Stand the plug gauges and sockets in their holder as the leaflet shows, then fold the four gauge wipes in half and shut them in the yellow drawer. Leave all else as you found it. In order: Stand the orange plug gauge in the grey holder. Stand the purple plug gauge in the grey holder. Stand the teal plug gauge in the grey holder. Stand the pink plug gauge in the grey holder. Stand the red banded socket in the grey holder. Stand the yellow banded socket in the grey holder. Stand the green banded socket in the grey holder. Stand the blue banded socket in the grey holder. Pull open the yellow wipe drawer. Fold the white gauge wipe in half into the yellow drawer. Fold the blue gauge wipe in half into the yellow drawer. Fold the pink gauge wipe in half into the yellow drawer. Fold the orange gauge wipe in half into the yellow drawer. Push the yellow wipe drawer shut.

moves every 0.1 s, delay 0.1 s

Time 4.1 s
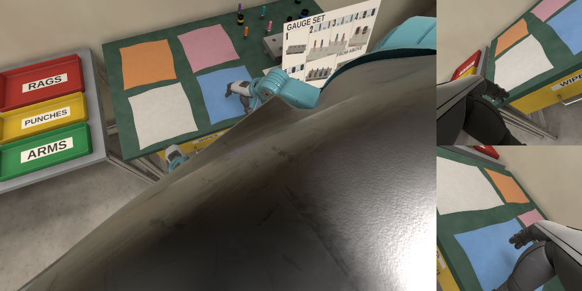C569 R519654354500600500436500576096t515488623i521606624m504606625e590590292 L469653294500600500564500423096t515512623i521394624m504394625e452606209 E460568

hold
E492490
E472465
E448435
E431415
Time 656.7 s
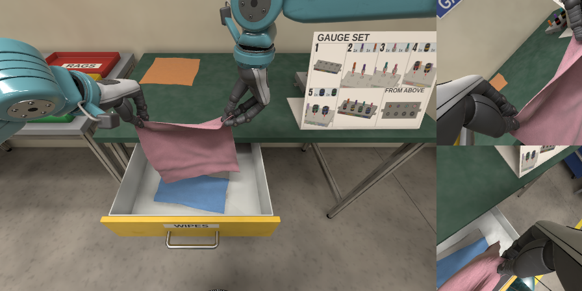C549 R506569329441580490579560514000t516542626i522552626m505546625e576506295 L456569329505599515475516404000t513458624i522451625m506449625e386557276 E500549

R500500500
hold
hold
hold
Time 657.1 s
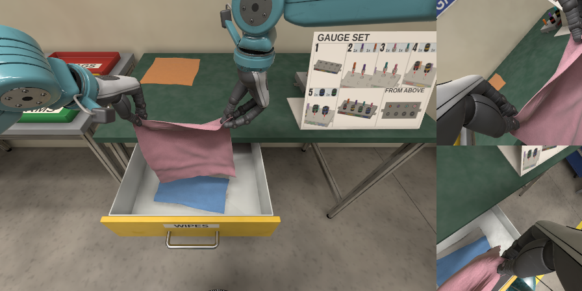C549 R505569329441580490579560514000t516542626i522552626m505546625e576506295 L456569329504599514475515404000t513458624i522451625m506449625e386557276 E500549

hold
hold
hold
hold
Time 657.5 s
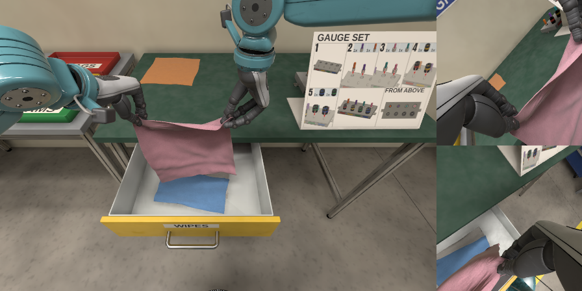C549 R505569329441580490579560514000t516542626i522552626m505546625e576506295 L456569329504599515475515404000t513458624i522451625m506449625e386557276 E500549

hold
hold
hold
hold
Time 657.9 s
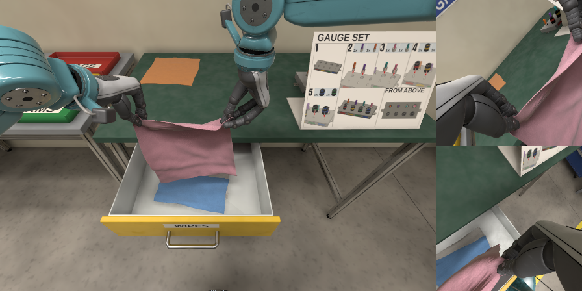C549 R505569329441580490579560514000t516542626i522552626m505546625e576506295 L456569329504599515475515404000t513458624i522451625m506449625e386557276 E500549

hold
hold
hold
hold
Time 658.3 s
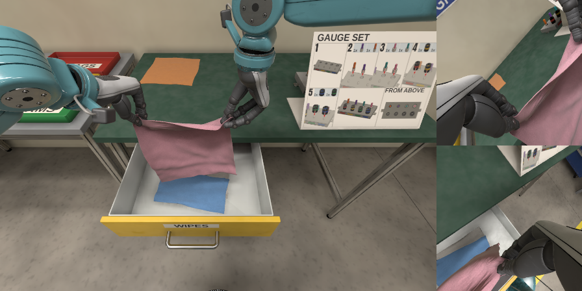C549 R505569329441580490579560514000t516542626i522552626m505546625e576506295 L456569329504599515475515404000t513458624i522451625m506449625e386557276 E500549

hold
hold
hold
hold
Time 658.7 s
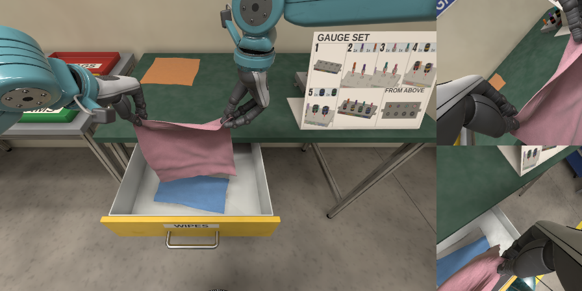C549 R505569329441580490579560514000t516542626i522552626m505546625e576506295 L456569329504599515475515404000t513458624i522451625m506449625e386557276 E500549

hold
hold
R500508496 L499507498499501501500
R500517493 L499513495498501501500
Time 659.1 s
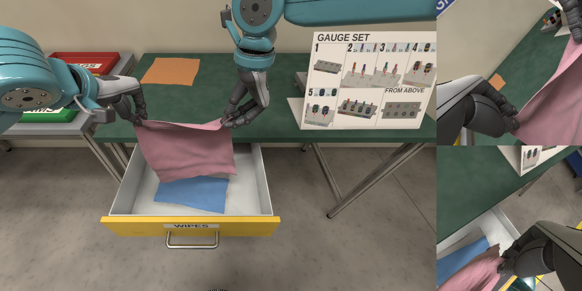C549 R505569329441580490579560514000t516542626i522552626m505546625e576506295 L456569329504599514475515404000t513458624i522451625m506449625e386558275 E500549

R500521491e503504501 L499516494497500501500
R499520491e501503501 L499515494497500501500
R499520491e502506502 L499515494497500501500
R499521491e500507503 L498515494497500501500
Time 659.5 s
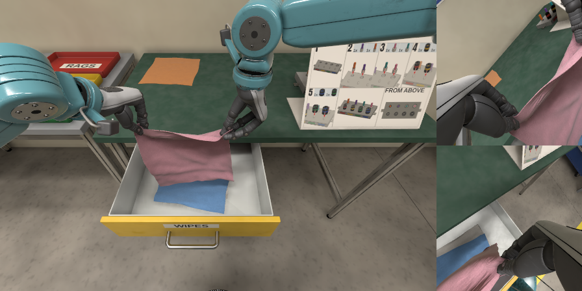C549 R505577325441580490579560514000t516542626i522552626m505546625e577509296 L455575326503599510474511404000t513458624i522451625m506449625e385560273 E500549

R500520492 L498516494
R500520491 L498515494498500501500
R500520491 L499515494497500501500
R500520492 L499516494497500501500
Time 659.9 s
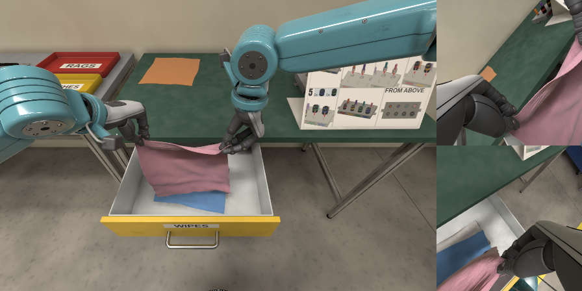C549 R505586322440580490578560514000t516542626i522552626m505546625e577512297 L455582323502600507474507404000t513458624i522451625m506449625e384562271 E500549

R501519495 L499515497
R501516497 L499514499499500500500
R501514500 L499514500
R501514501 L499514501e497502495
